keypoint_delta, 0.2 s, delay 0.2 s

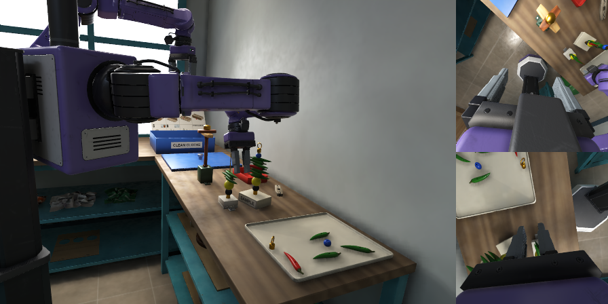R 63 262 874, 14 93 -34, -93 0 -38, 26. L -182 -18 1119, 0 100 0, 81 0 -58, 94. Base. Camera 426, 1 23 97, 100 -6 0

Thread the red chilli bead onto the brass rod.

R567520372492499489488499498 L500500500 B500500500
